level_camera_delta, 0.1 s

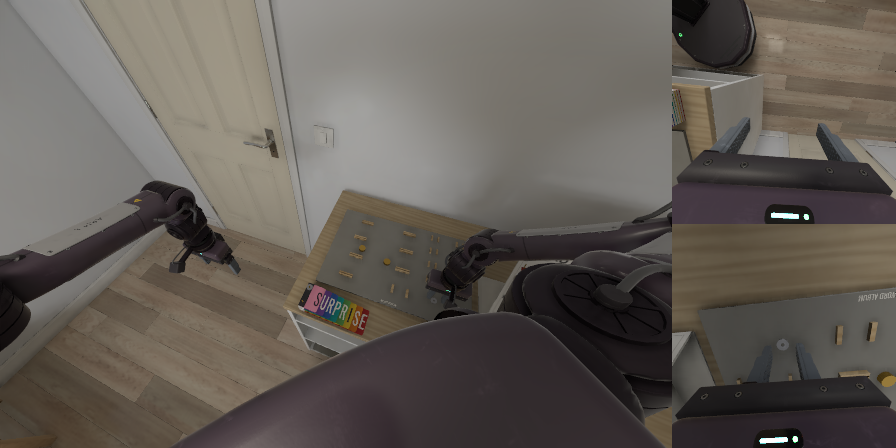R 324 711 262, 0 100 0, -93 0 36, 33. L -351 619 329, 0 100 0, -94 0 34, 96. Base. Head -26 52. Camera 754, 0 78 62, 100 0 0

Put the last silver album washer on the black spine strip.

R501516499500500500500 L500500500500500500500 B500500500
